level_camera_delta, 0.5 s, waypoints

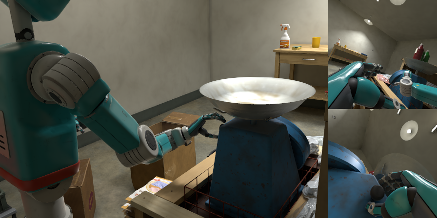R 145 326 809, 93 21 -31, 33 -87 37, 35, tips 9 8 82, 14 54 83, 3 53 83, -8 54 80, -19 55 73. L -247 315 880, 82 3 -57, -55 33 -77, 63, tips 10 8 81, 14 -69 82, 3 -70 83, -8 -70 80, -19 -69 68. Camera 1258, -2 30 95, 100 6 0

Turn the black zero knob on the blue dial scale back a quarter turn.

R499500500500500500489t501506500i500495500m500495500r500495500l500497500 L500500500500500500500
